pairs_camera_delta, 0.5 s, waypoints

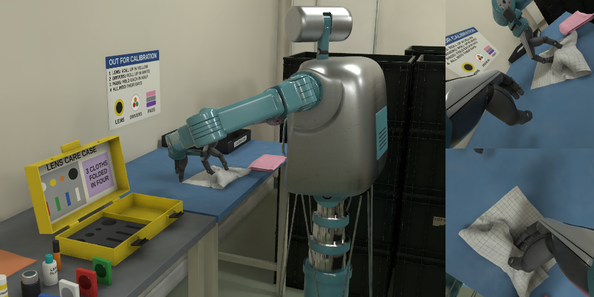R -5 88 2023, 63 77 -8, -67 59 46, 30, tips 15 24 124, 21 69 125, 4 69 125. L -152 93 1866, -4 87 50, 14 50 -86, 40, tips 14 -20 124, 21 -74 125, 4 -75 125. Base. Camera 1462, 1 -97 -26

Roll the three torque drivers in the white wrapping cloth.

R: position x=-5 y=-2 z=+4 rotation rx=+1.8 ry=-1.2 rz=+4.4 grip=+3 thumb thumb_x=+0 thumb_y=-1 thumb_z=+0 index index_x=+0 index_y=+1 index_z=+0 middle middle_x=+0 middle_y=+1 middle_z=+0 | L: grip=+1 thumb thumb_x=+0 thumb_y=+0 thumb_z=+0 index index_x=+0 index_y=+0 index_z=+0 middle middle_x=+0 middle_y=+0 middle_z=+0 | base forward=+0 left=+0 turn_left=+0.0
